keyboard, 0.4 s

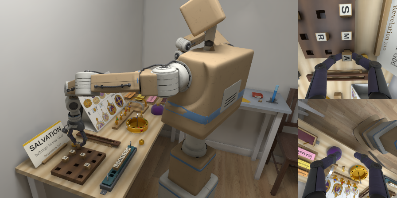R 214 506 1265, 0 100 0, 16 0 -99, 34, tips 0 -26 146, 0 25 147. L -341 664 849, 0 100 0, -94 0 33, 20, tips 0 17 145, 0 -19 146. Base. Camera 725, 2 42 91, 100 -4 0

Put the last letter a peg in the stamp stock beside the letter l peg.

R> x1 L> d34 r36 s25 x16 thumb 0 -4 -3 index 0 5 -5
